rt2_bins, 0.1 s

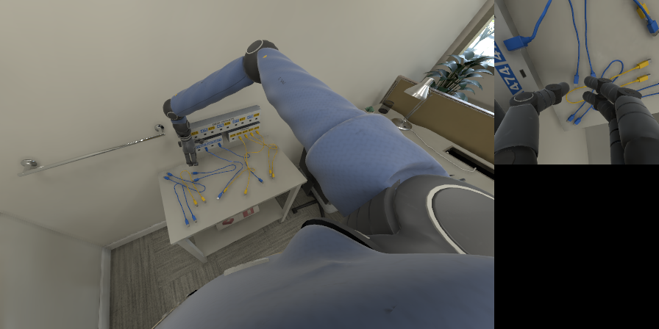R 857 -45 140, 0 1 -100, -94 33 1, 24, tips 0 -24 177, 15 22 178, -15 23 178. Base. Head -27 51. Camera 127 -38 911, 56 -28 -78, -45 -89 0

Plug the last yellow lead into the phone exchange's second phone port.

0 128 132 117 128 129 130 214 128 128 128 128 128 128 128 128 128 128 128 128 128 128
